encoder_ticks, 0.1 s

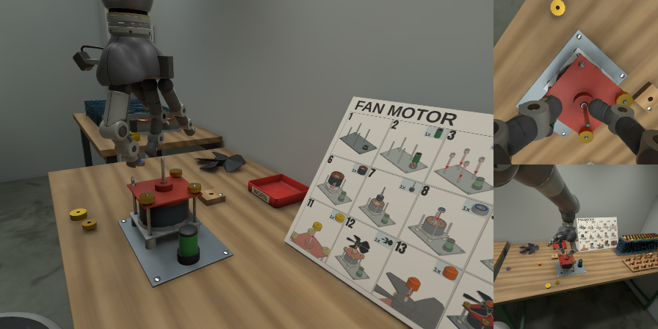R joints 75 22 33 99 -31 73 -90, 418 -394 966, 4 2 -100, 86 51 4, 27, tips 0 -26 176, 30 124 158, 0 24 178, -30 119 162. Torso joints 657. Camera 223 -852 1111, 66 67 -33, 73 -69 5
2906,2301,2421,3173,1695,2879,1019,27,0,-26,176,30,124,158,0,24,178,-30,119,162,657

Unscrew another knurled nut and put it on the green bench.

2859,2367,2401,3054,1649,2948,1032,29,0,-27,176,30,125,157,0,25,178,-30,124,158,657
